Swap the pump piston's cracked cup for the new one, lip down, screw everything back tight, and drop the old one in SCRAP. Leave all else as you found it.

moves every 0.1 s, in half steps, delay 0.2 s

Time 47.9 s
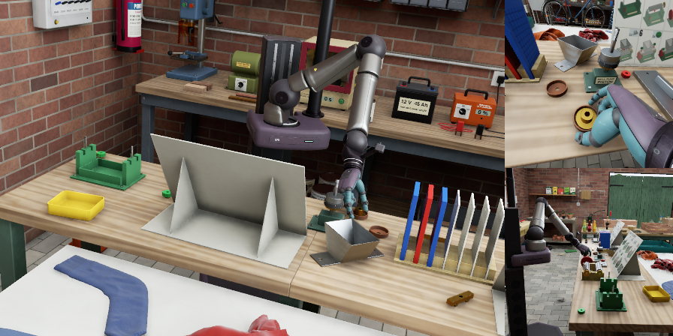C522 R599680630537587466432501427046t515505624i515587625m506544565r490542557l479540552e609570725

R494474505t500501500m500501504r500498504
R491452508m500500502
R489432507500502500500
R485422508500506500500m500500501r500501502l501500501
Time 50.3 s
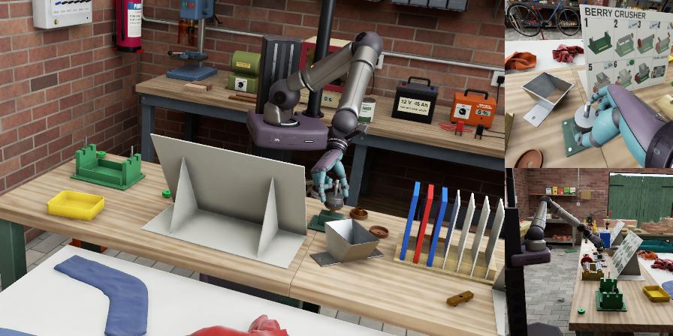C522 R574659608528586458417500445047t515504624i515589625m506543574r490540566l479539560e604567718

Rt500512500i500488500
hold
Rt500511500i500488500
Rt500510500i500495500
Ri500495500
Rt500499500
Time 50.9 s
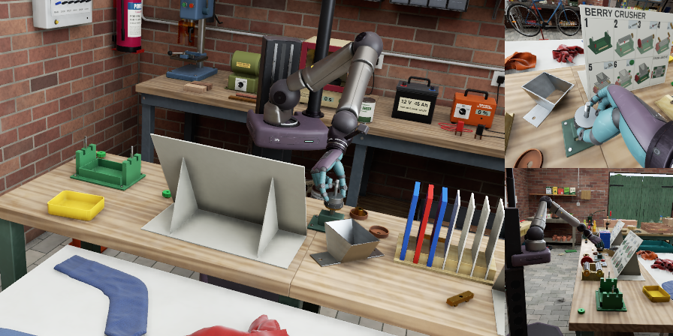C522 R574659608528586458417500445030t515515624i515577625m506543574r490540566l479539560e604567718

Rt501503499i501491499m500500498r500501498l500501498
Rt501508499i502487498m500500497r500500497l501500497
R499486502i501490498m500500497
R499466502t501514498i501488498m500500497r500500497l501500497
R497444501m500500497r500500497
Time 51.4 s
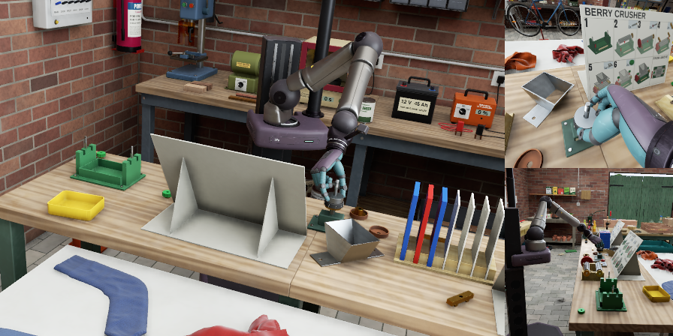C522 R574659608528586458417500445029t515515624i515574625m506544572r490540564l479539558e604567717

R497430503m500500497l500500497
R497422503t500512498m500500497r500500497l500500498
R497420501
R498446512m500500497r499500497l500501498
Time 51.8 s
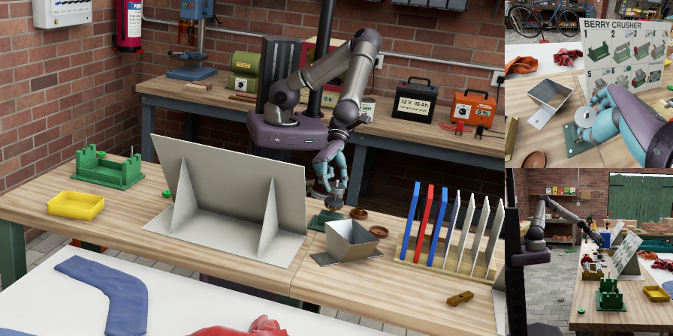C522 R574650608528586458417500445028t515516624i515575625m506544568r491540561l479539555e603565721

R502484528500498500500
R504530547500496500500t501512498m500500497r499501498
R504564560500494500500m500501498l500501499
R505588571
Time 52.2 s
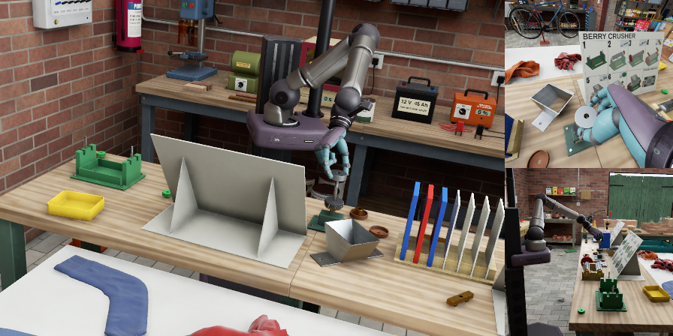C522 R574642611528586458417500444028t515516624i515575625m506544565r490540558l479540552e602561727

R507598571500494500500
R504598573500494500500m500501499r500501499l500501499
R504596573500494500500
R503590568500494500500
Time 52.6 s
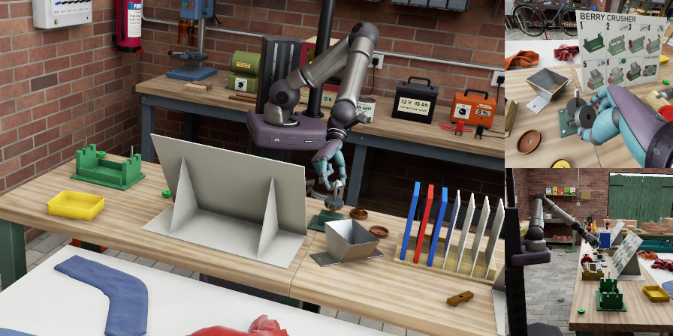C522 R576657622530586459419500441028t515516624i515575625m506545563r490541557l478541552e602561729

R504580560r500502499
R503564545501496498500
R501550530
R498540514
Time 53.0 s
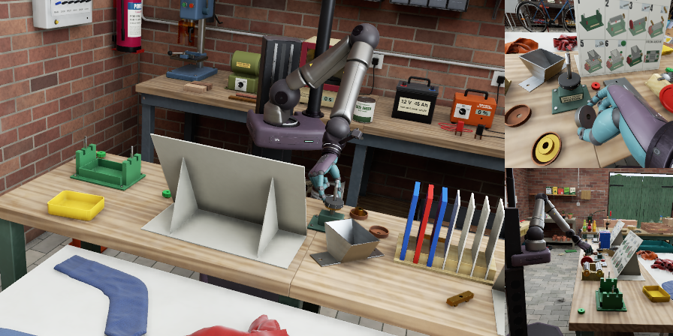C522 R577672633531586460421500439029t515516624i515575625m506545563r490542556l478542551e602561726

R498536506
R497526503
hold
hold
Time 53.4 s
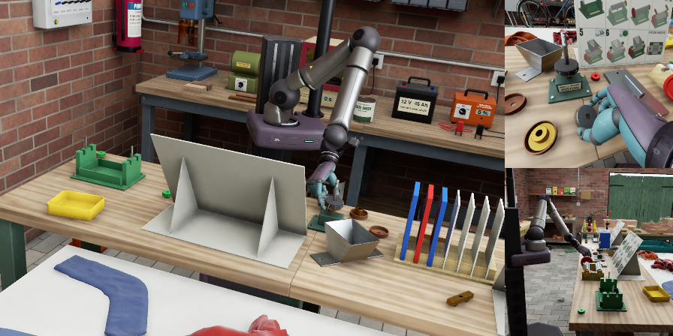C522 R577679635532586460421500438029t515516624i515575625m506545563r490543556l478542551e602563720

hold
R497500501t501511499
R497502501t501505499i501494499
Rt500499500i500501500
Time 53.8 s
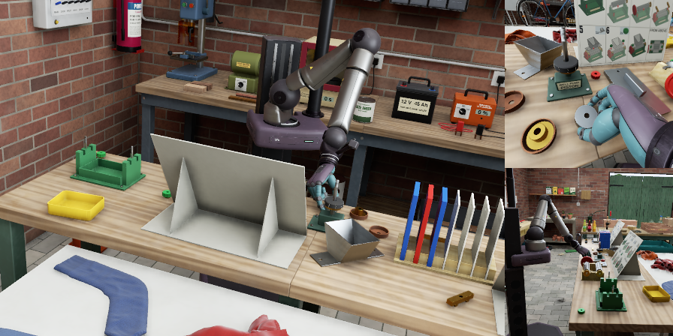C522 R577680636532586460421501438029t515516624i515575625m506545563r490543556l478542551e602564719

R500502500t500498500i500503500
Rt500496500i500505500
Rt500489500i500513500m500499503r500498502l500499502
R497500501t500486500i500516500m500498507r500499504l500499503
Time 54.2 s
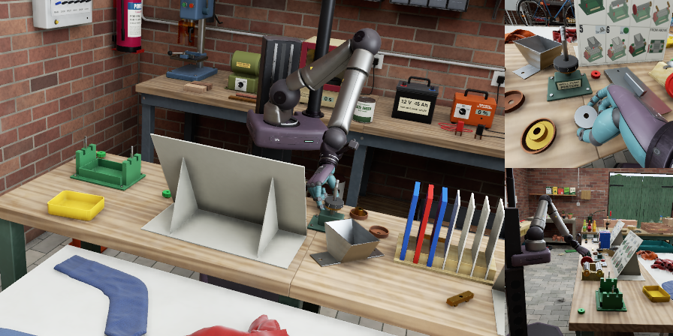C522 R577681636532586460421500438032t515514624i515576625m506545563r490543556l478542551e602564718

Rt500490500i500516499m500498507r500497505l501498506
Rt500498500i500511499m500499507r500499506l500499504
Rt500502500i500504499m500500505l500500503
R497496501t500503500i500496500r500500504l500500502
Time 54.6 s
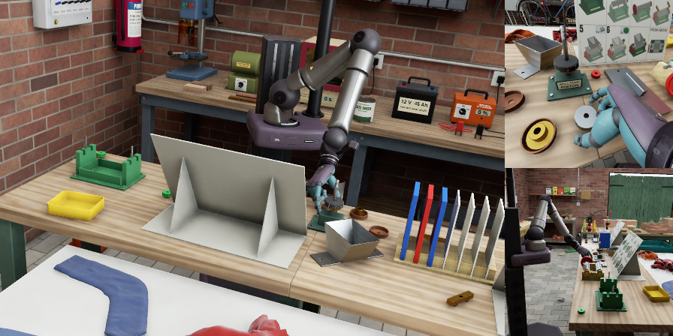C522 R577681636532586460421500438051t515502624i515593625m506543569r490541560l478540555e602565718

R494478505i500494501m500501502r500500502
R494454506i500495501r500500502
R493434508m500500501l501500501
R493426502500502500500r500500501
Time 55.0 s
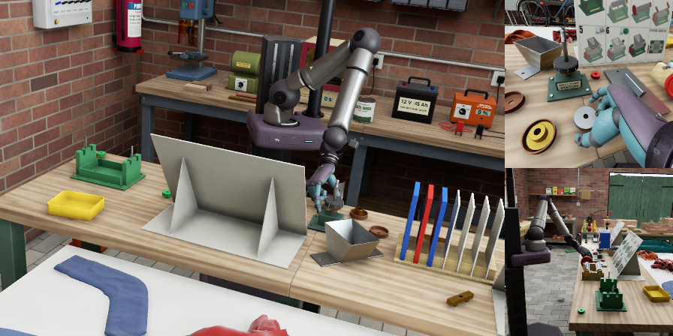C522 R577679636532586460421501438048t515504624i515591625m506544574r490540565l478540558e602564719

R492422479500504500500r500500501
R490420451500506500500l500499501
R488424427500506500500
R484430413499506502500
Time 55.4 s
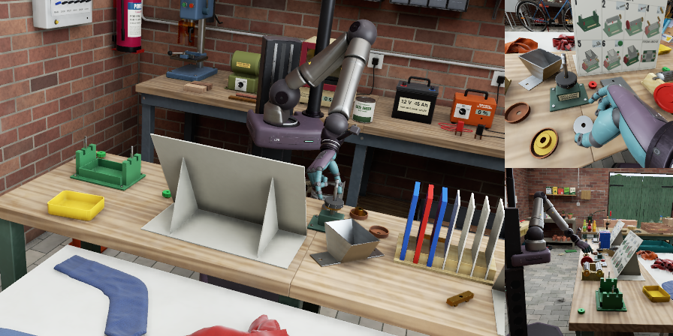C522 R576667634531586460420501439047t515505624i515590626m506543574r490540566l479540559e600559728

R482442404499508502500
R482458404
R488492425500506500500
R493522449
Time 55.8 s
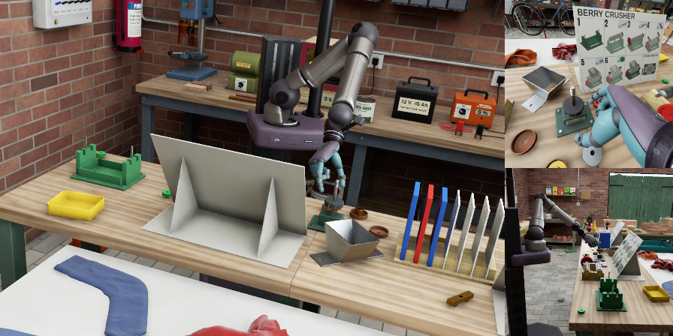C522 R573656619529587459418500443047t515505624i515590626m506543574r490540566l478539559e602561728

R500538473
R505536483498502499500
R506528487
R505522491
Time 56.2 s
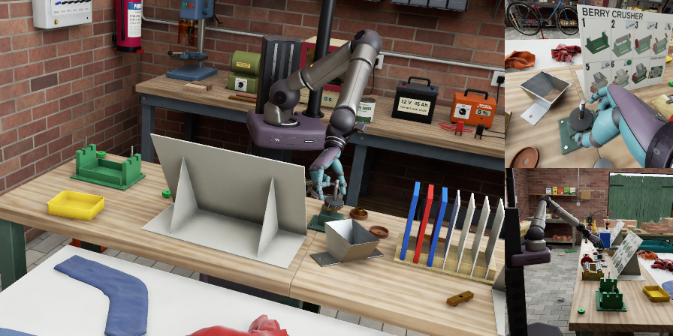C522 R573659610528587459417500444047t515505624i515590626m506543574r490540566l478539559e603565719

R502514494
hold
hold
hold
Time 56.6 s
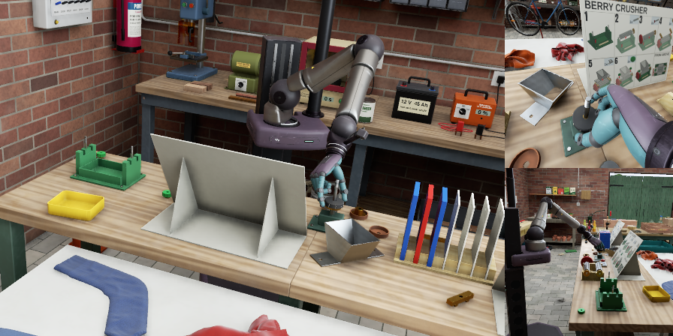C522 R574663608528586458417500445047t515505624i515590626m506543574r490540566l478539559e605569716

Rt500507500i500495500
Rt500513500i500489500
Ri500489500
Rt500509500i500489500
Rt500501500i500499500m500500499r500500499
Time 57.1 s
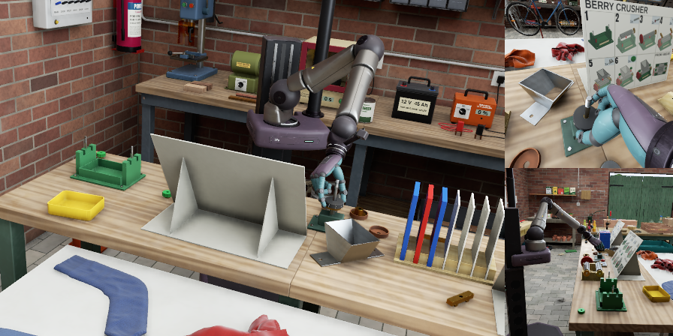C522 R574663608528586458417500445035t515512624i515582626m506543574r490540566l478539559e605569716

Rt500505500i500496500m500500497r500500497l501501498
R497496501t501509499i501493499
R497482501m500500497r500500497l501501497
R497466501t501514498i501488498m500500497r500500497
R497448503m500500497l500500498
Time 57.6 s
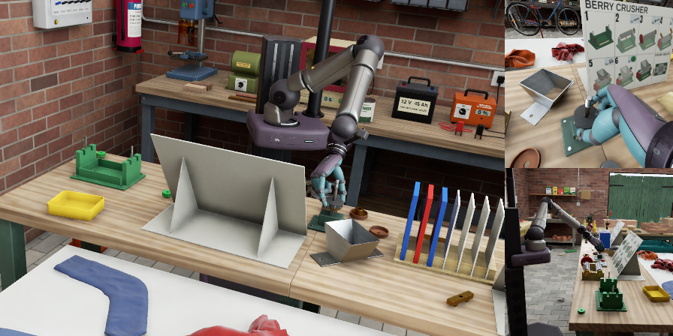C522 R574662608528586458417500445033t515514624i515580626m506544572r490540564l479540558e605569716

R497436503m500500497r500500497l500500498
R497430501i501489499m500500497r500500497l500500498
R497430501m500500497l500501498
R497430501t500513499m500500497r500501497l500501498
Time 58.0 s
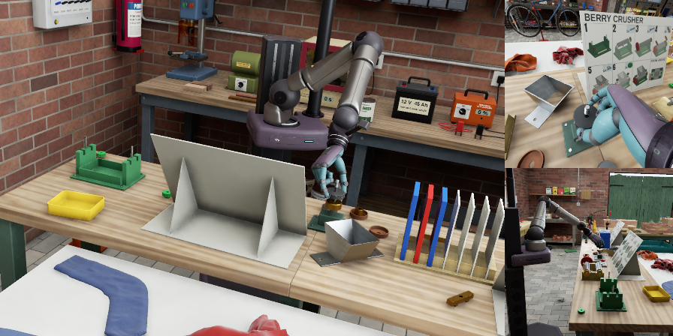C522 R574654609528586458417500445032t516515624i515579625m506544568r490540560l479540555e605567720

R492432504
R472446514500504500500i501488499m500501497l500501498
R447462529499506502500
R416484545499510502500r499501499
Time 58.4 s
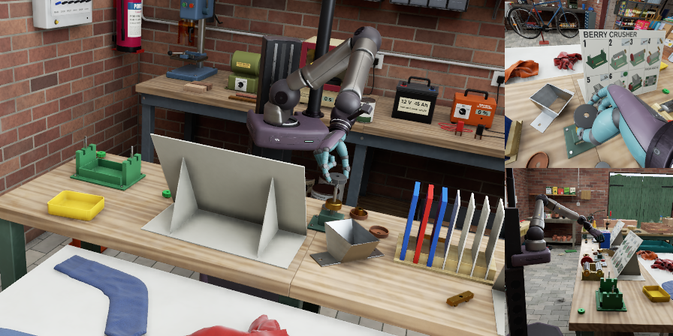C522 R573642609528586458417500445032t515515625i515580625m506544565r490541557l478541553e604564725

R396500555499512502500
R384510560499514502500
R382512561499516504500r500502499
R381512563499516504500
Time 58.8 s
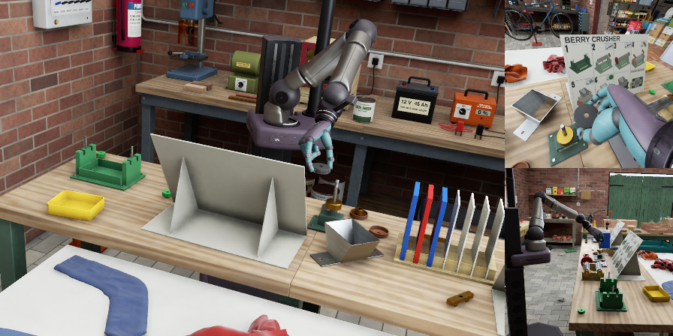C522 R560640616524587456413499450032t515515625i515580625m506545563r490542557l478542551e600558728

R381512563501516504500
R380512560501516504500
R379514558501516504500
R379514552499516504500
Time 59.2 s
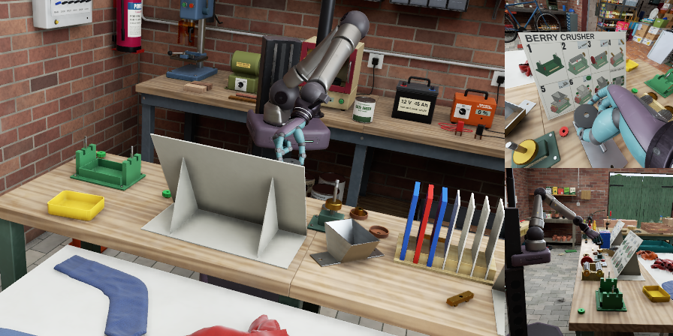C522 R539642626518587454409497458032t515515625i515580625m506545563r490543556l478542551e592552728

R376514547499516504500
R373512537499516504500
R371512530499516504500
R369512521499518504500
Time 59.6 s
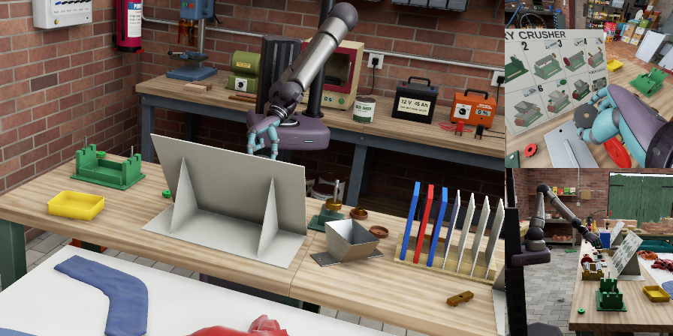C522 R519644634512587452406495467032t515515625i515580625m506545563r490543556l478542551e580546724

R367512514499518504500
R368510504499518504500
R367510495499516504500
R368510487499516504500
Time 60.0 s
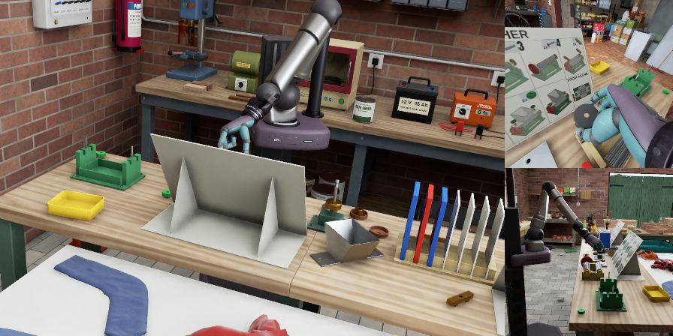C522 R496647637505587451403492476032t515515625i515580625m506545563r490543556l478542551e565542716

R368510481499518504500
R371510471499518504500
R372510466499516504500
R375510458499516504500
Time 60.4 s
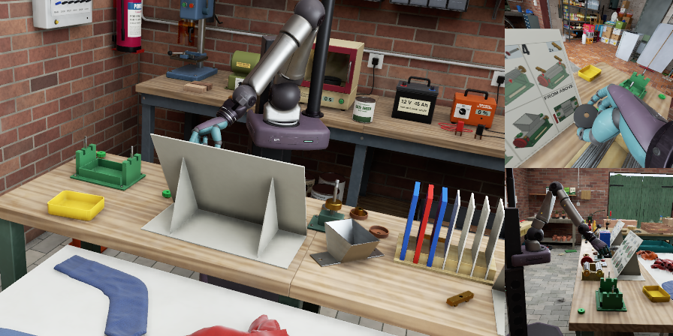C522 R474648634499587450402490486032t515515625i515580625m506545563r490543556l478542551e550543706

R375508456499516504500
R379508453499516504500
R379508453499516504500
R379508453499516504500
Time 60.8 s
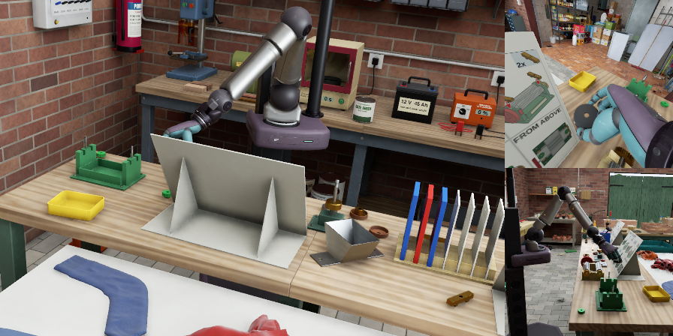C522 R452650627492586450401488495032t515515625i515580625m506545563r490543556l478542551e540550693

R379508453499516504500
R379508453499516504500
R380508454499514504500
R380506454498514506500
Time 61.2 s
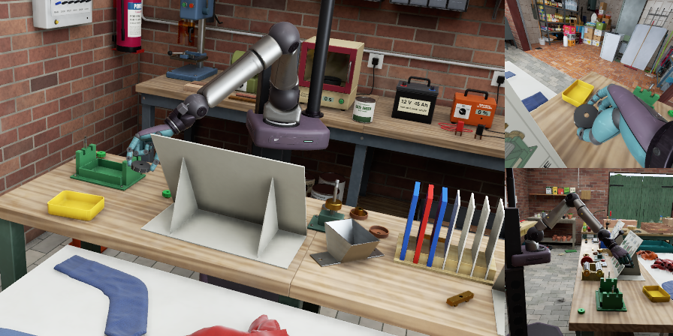C522 R431652618486586451401487504032t515515625i515580625m506545563r490543556l478542551e530561682

R380506454498516506500
R381506452498516506500
R385506453499516504500
R400506458499512504500
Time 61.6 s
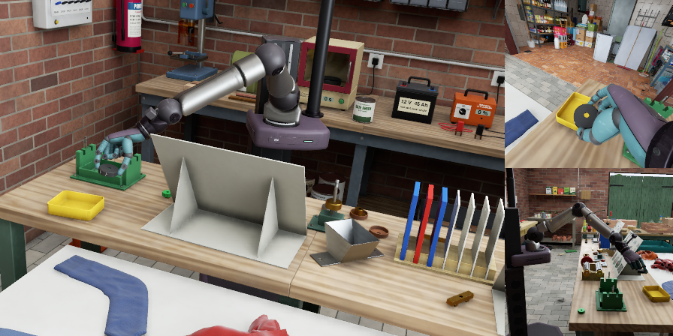C522 R410653610480586452402484513032t515515625i515580625m506545563r490543556l478542551e521577672

R420504466499510504500
R447502477
R464500487499504502500
hold
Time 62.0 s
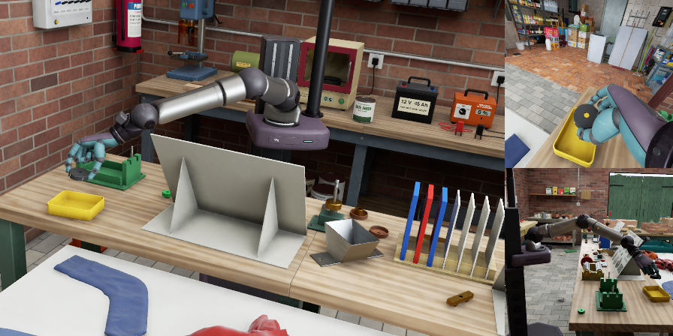C522 R393655603475585454403483520032t515515625i515580625m506545563r490543556l478542551e508596667

R492496499499502502500
hold
hold
hold
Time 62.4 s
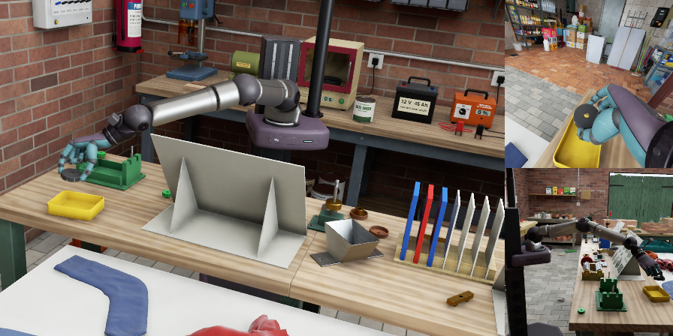C522 R389655601474585454404482521032t515515625i515580625m506545563r490543556l478542551e504601668

hold
hold
R503498503
R505498504
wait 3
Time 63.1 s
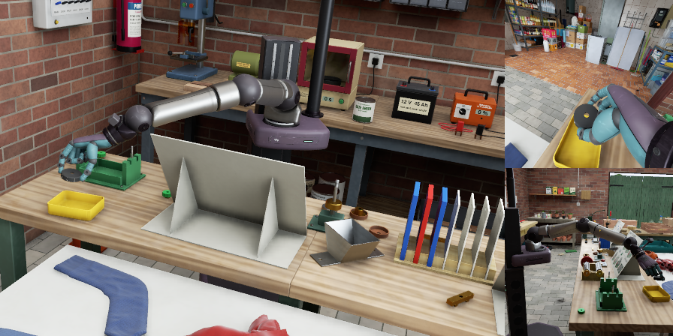C522 R389655601474585454404482522032t515515625i515580625m506545563r490543556l478542551e504602668

R507516504
R511536506
R515556505
R513562504500498500500
R509564505
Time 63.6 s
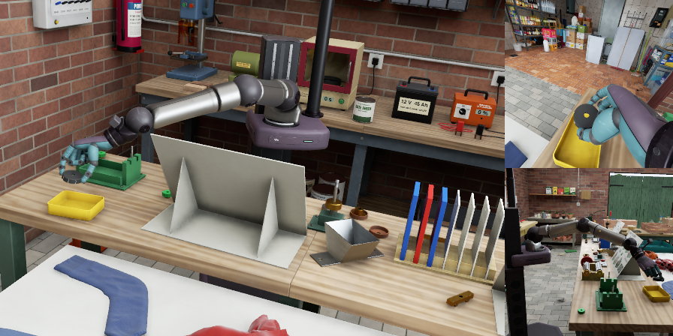C522 R390658602474585454404482521032t515515625i515580625m506545563r490543556l478542551e505602667

R505560504
R503552503
R501544503
R501528503
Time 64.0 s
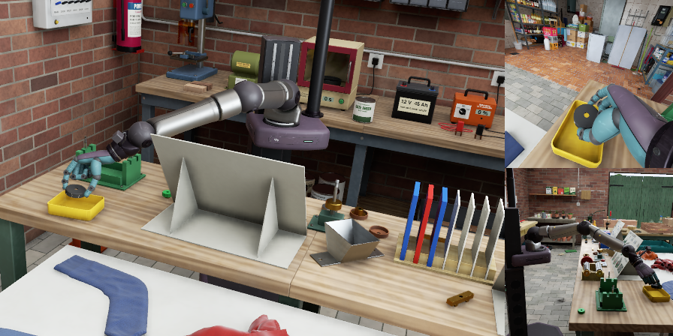C522 R392669602474585454404482521032t515515625i515580625m506545563r490543556l478542551e506607666

hold
hold
hold
Rt501509499i500491499
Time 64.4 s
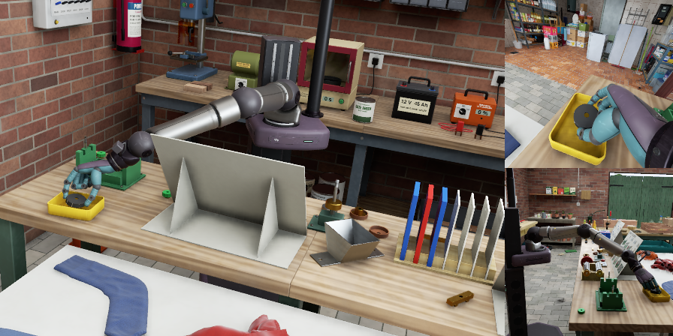C522 R392675602474585454404482521032t515515625i515580625m506545563r490543556l478542551e505611665

Rt500503500i500497500
Rt500499500i500501500
Rt500497500i501503500
Rt500495500i500505500
Rt500489500i500510500m500499505r500498503l501498502
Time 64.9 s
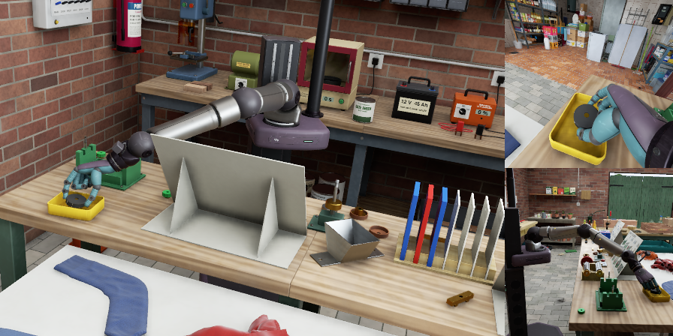C522 R392675602474585454404482521034t515514625i515581626m506545563r490543556l478542551e505611665

Rt500492500i500506500m500498507r500499503l501498503
Rm500499509r500498506l501498506
R501494503m500500506r500499503l500499505
R501476503m500501504r500497504
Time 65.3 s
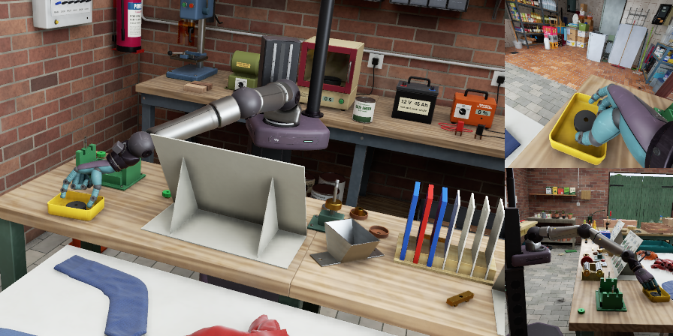C522 R392675602474585454404482521046t515505625i515590626m506543567r490542558l479540553e505611665

R501454503r500498503l500500502
R503434503m500500502r500499503l500500502
R503422503m500500501
R501414503502494501500r500501502
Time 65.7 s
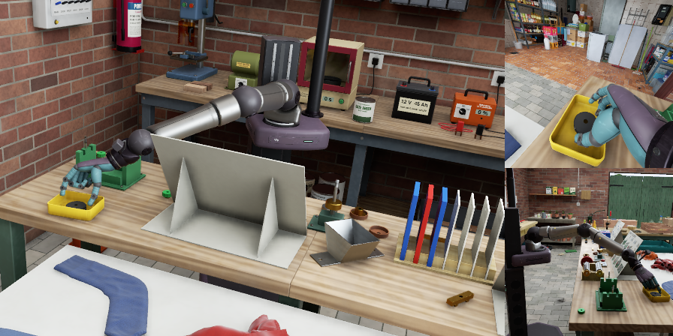C522 R392672602474585454404482521047t515504625i515589626m506544573r490539563l478539558e505609666

R502404501506488502500
R503388503510478501500
R511376504515470500500l501500500
R536380507516464501500
